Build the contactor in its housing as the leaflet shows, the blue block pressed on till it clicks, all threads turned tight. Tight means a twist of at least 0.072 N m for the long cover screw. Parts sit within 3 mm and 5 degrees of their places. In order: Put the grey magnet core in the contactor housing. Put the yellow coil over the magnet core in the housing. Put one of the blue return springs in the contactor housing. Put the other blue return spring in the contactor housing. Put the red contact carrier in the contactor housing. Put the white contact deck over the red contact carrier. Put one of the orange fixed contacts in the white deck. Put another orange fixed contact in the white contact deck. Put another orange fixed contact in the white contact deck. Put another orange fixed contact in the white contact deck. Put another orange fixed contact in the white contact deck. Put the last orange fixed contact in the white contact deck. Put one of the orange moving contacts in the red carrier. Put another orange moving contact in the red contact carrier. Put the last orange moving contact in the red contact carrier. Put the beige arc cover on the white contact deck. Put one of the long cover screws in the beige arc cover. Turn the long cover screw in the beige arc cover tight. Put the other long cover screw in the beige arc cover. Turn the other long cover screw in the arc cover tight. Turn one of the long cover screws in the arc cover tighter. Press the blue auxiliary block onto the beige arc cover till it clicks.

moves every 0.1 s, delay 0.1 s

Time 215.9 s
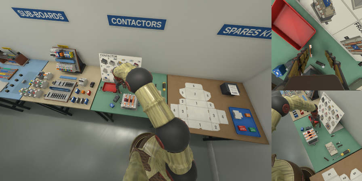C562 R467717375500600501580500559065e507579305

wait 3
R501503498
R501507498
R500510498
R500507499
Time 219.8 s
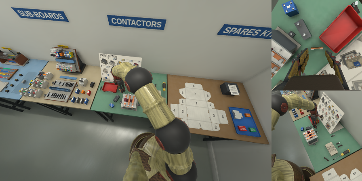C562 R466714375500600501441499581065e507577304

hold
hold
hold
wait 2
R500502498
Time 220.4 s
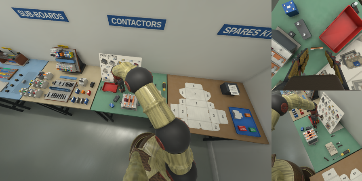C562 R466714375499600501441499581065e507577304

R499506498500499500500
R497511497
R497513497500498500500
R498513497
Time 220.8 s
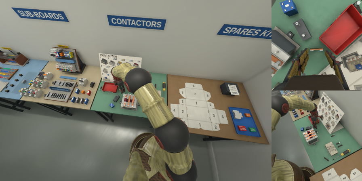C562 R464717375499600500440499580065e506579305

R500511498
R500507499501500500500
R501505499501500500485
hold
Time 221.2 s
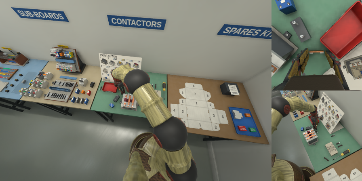C562 R464722374500600501439499579065e505582306

hold
hold
hold
hold
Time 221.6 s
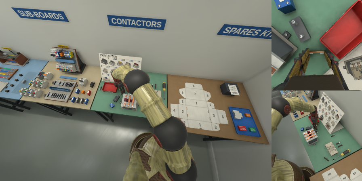C562 R464722375500600501439499579057e505583306

hold
R501498498500500500494
R501497498500501500500
R502494499500503500500
R503491502500506500500
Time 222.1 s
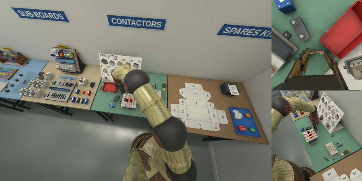C562 R464722374500600501440499580055e505583306

R507492506500513500500
R511495509500521500500
R513498511500527500500
R513498511500528500500
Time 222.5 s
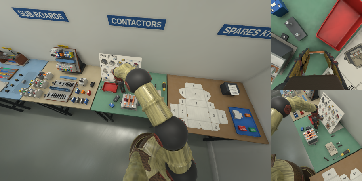C562 R468720377500600501458499591055e507582307

R512499509500523500500
R509499507501518500500
R505501504501511500500
R503503501
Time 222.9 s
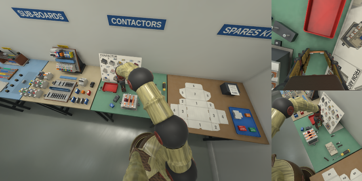C562 R471721381500600501488499599055e509583309

R502503499500502500500
hold
hold
hold
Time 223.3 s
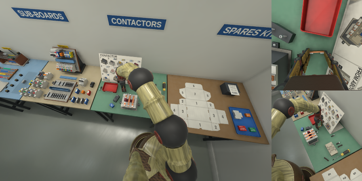C562 R472722382500600501491499600055e509584310

R500498498500500500513
hold
hold
R501498499
hold
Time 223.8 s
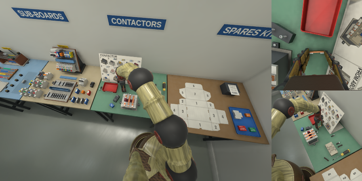C562 R472722382500600501491499600064e509584310

hold
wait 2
R498498498500500497500
R495497498501500493500
R491497498501499488500
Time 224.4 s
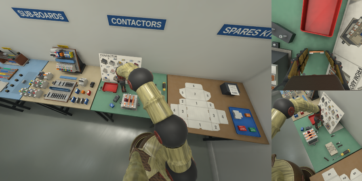C562 R472722382500600501491499600069e509585310

R489496498502500486500
R491496498502500488500
R495497498502500492500
R499497499
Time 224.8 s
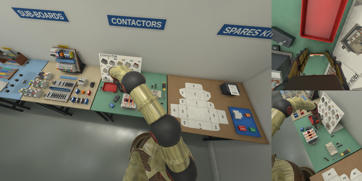C562 R468722381517598502490499600069e501589308

hold
hold
hold
hold
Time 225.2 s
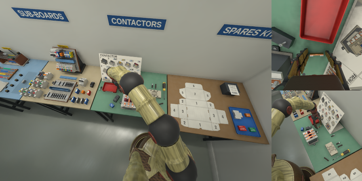C562 R468722381520598503490499600069e499590308

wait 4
R500499498500501500500
R500500498500502500482
hold
hold
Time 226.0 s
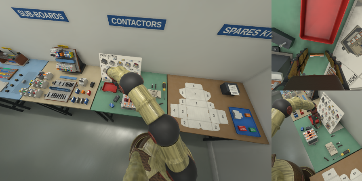C562 R467722381520598503492499600069e499590308

hold
hold
hold
hold
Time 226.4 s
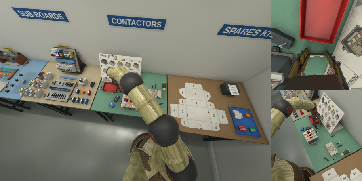C562 R467722381520598502492499600065e499591308

hold
hold
R501497499500500502494
R502495499500500506500
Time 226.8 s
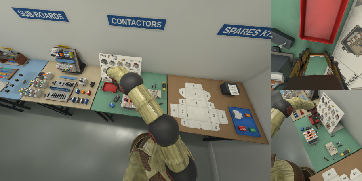C562 R467722381520598502492499600056e499591309

R504494499499500512500
R505493499498500517500
R505493499498500520500
R506494499498500521500
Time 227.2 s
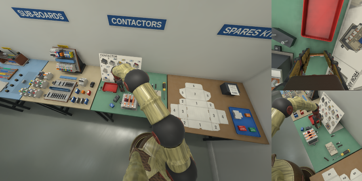C562 R469721381507600501492499600055e505586309

R506495499498500521500
R505496500498500521500
R505497500498500521500
R506497500498500522500
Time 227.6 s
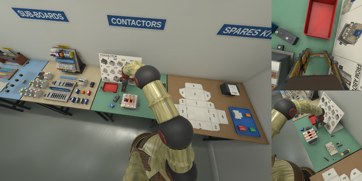C562 R470720381475597498492500600055e516581310

R506497499499500522500
R506496500499500522500
R505497499498500521500
R505498500498500522500
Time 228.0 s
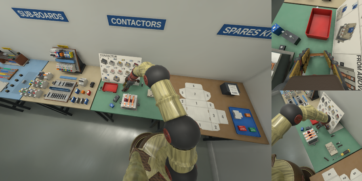C562 R472720381452588496492500600055e527584313

R505499499498500521500
R505498500499500520500
R504498499499500516500
R503499499500500512500
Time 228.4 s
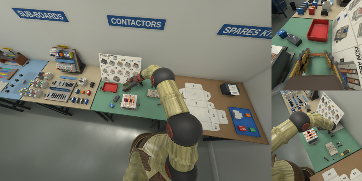C562 R474720381430571494492500600055e536592316

R502500499500500507500
R501501499500500504500
hold
hold
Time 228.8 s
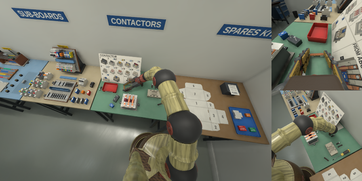C562 R475721382422562494492500600055e539597318

hold
hold
hold
hold
R500499498500500500513
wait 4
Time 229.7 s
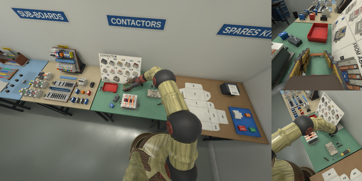C562 R475721382421561493492500600055e539598319

hold
hold
hold
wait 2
R501495499501500498500
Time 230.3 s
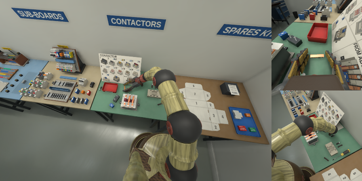C562 R475721382421562494492500600068e539598319

R501492498501500494500
R500491498501500488500
R499493498502500483500
R499494500502500480500
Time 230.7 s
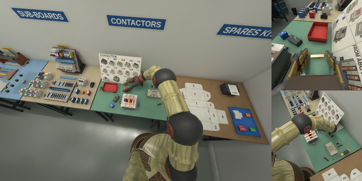C562 R475720381426568494492500600069e537593317

R499495499502499478500
R500496499502500478500
R500496499502500478500
R501496499502500478500
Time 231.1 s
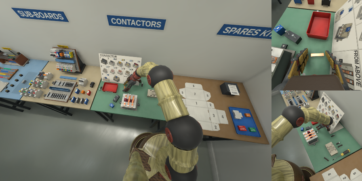C562 R475718381448586496492500600069e529584313

R500496500502500477500
R500497499502500478500
R500496499502500479500
R501497499502500481500
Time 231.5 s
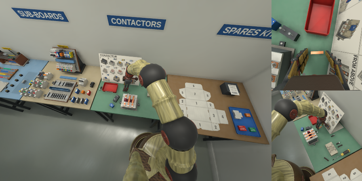C562 R475717382476597498492500600069e520579310

R501497499502500484500
R501497499501500489500
R501498499501500493500
hold
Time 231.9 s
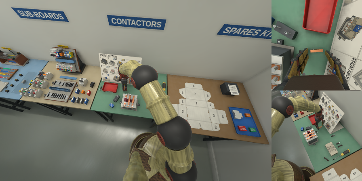C562 R475717382497600501492499600069e513579309

hold
hold
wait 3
R501504498
R502510498499500500500
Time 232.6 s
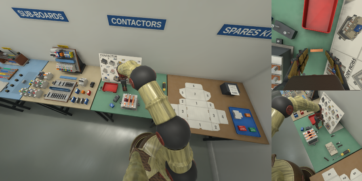C562 R475717382500600501492499600069e511580308

R502513498
R501510500500500500500
R500505499
hold
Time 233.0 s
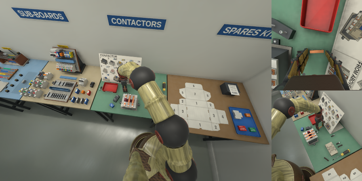C562 R475721382500600500492500600069e511583310

hold
R501498498500500500483
hold
hold
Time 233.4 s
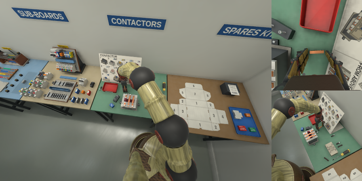C562 R475722382500600500492500600069e511584310

hold
hold
hold
hold
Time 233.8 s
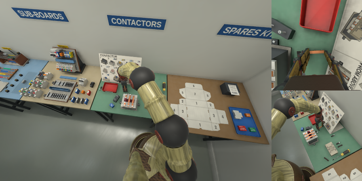C562 R475722382500600500492500600059e511584310

hold
R500496499500500500495
R501490498
R501480496
R502466488501502500500
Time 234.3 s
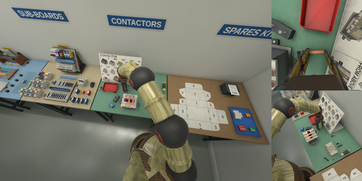C562 R475722382500600500492500600056e511583310

R503455478500503500500
R504450469500505500500
R505453463499506500500
R506461456499507500500
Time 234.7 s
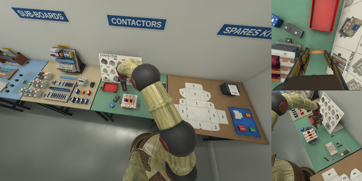C562 R476706375500600501495499600056e514569301

R507470450499508500500
R508481444499508499500
R508487444499509499500
R507495450499508500500
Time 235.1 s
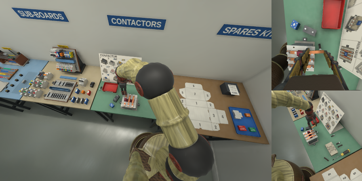C562 R478694356499600502506498600056e518554287

R505499461499506500500
R504506476499503500500
R502508490
R501506497
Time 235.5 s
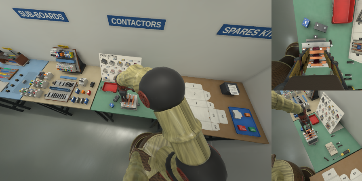C562 R480694341500600501514499599056e519549279

hold
hold
hold
hold
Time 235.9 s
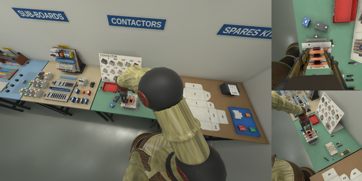C562 R481696340500600501515499599056e519549279

hold
R500499500
hold
hold
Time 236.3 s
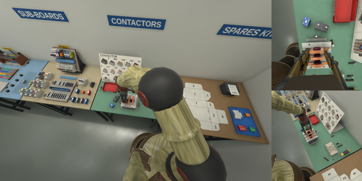C562 R481696340500600501515499599056e519550280

hold
R501499498500501500500
R500501499
R500504499
R500505499
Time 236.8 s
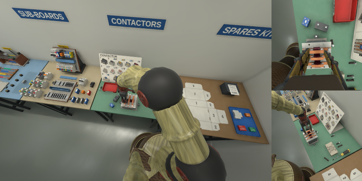C562 R480697340500600501515499599056e519550280

R501504499
R501502499
R501501499
R500502498
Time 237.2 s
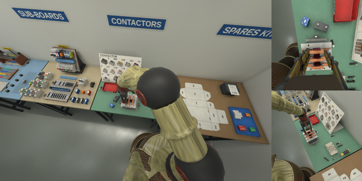C562 R480699341500600501515499599056e518551281

R500501499
hold
hold
hold
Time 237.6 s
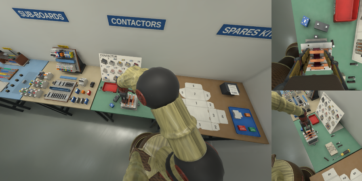C562 R480700341500600501515500599056e518552282

hold
R500501499500500500510
R500501499500500500506
hold
R501501498
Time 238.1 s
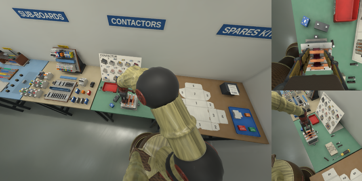C562 R480700341500600500515500599056e517552282

hold
hold
hold
hold
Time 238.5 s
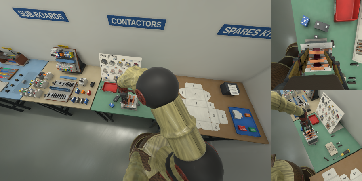C562 R481700340500600500515500599062e518552282

hold
R500498499
hold
R500497499
R501490499
R504483500
R519482505
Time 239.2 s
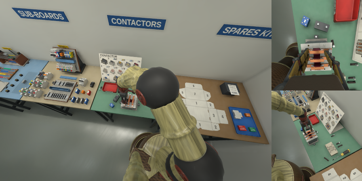C562 R480699340500600500515500599062e518551281

R536488510500500500533
R549494516
R554499518
R556503518
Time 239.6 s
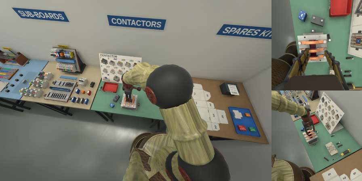C562 R492694345499600500515500599062e525548281

R556505517
R555507517
R555509518
R555511518
